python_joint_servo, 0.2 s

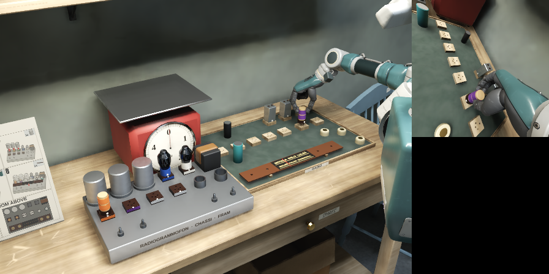R joints 122 110 -118 66 103 -59 -44, 311 -716 91, -1 -1 -100, 100 -8 -1, 20, tips 15 30 124, 23 65 125, 6 64 126, -10 40 62, -21 40 56. Torso joints 729. Base. Camera 233 736 779, 26 -83 -49, -96 -28 -3
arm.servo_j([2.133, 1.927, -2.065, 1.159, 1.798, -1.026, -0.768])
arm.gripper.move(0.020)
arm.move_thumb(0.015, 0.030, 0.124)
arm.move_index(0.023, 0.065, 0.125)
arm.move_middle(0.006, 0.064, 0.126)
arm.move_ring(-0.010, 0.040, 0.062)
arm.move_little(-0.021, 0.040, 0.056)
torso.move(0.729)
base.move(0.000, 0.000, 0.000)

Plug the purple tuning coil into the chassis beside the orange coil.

arm.servo_j([2.086, 1.973, -1.993, 1.347, 1.698, -1.029, -0.604])
arm.gripper.move(0.004)
arm.move_thumb(0.016, 0.040, 0.121)
arm.move_index(0.023, 0.060, 0.124)
arm.move_middle(0.006, 0.060, 0.124)
arm.move_ring(-0.010, 0.040, 0.059)
arm.move_little(-0.020, 0.041, 0.054)
torso.move(0.728)
